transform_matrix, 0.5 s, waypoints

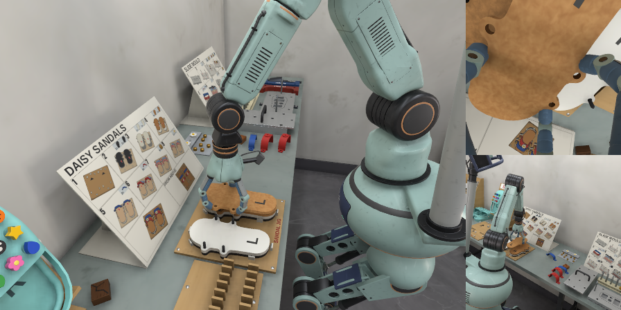R 362 176 77, 0 2 -100, -1 100 2, 90, tips 0 -68 146, 40 25 146, -37 25 146. Base. Camera 201 724 587, 21 -81 -54, -97 -24 -1
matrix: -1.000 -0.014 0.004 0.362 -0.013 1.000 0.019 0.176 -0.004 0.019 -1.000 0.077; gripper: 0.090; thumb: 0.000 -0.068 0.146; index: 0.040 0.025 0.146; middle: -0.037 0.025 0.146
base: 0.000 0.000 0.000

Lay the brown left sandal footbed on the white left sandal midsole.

matrix: -1.000 -0.013 -0.003 0.365 -0.013 1.000 0.024 0.264 0.003 0.024 -1.000 0.063; gripper: 0.075; thumb: 0.000 -0.060 0.147; index: 0.028 0.021 0.144; middle: -0.026 0.020 0.144
